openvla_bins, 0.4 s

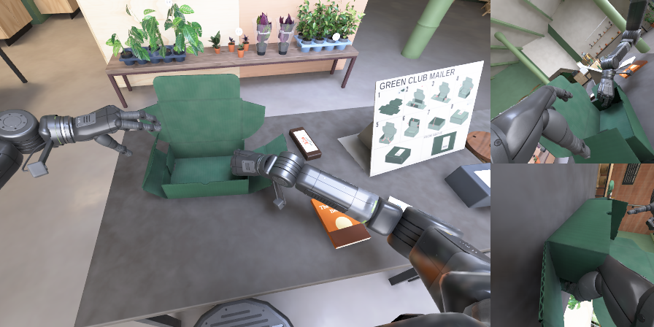R -7 -5 739, -3 -23 97, -100 10 -1, 0, tips 17 37 124, 21 50 125, 6 49 125, -10 43 55, -22 42 51. L -265 -61 563, 53 25 81, -76 56 32, 96, tips 15 12 123, 24 -106 124, 6 -106 125, -10 -40 66, -22 -39 59. Base. Head -10 48. Camera 595, 1 -64 -77

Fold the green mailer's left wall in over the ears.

128 128 128 128 128 128 0 128 128 128 128 128 128 128 128 128 128 128 128 128 128 128 120 148 157 139 143 142 255 128 128 128 128 128 128 128 128 128 128 128 128 128 128 128 128 128 128 128 128
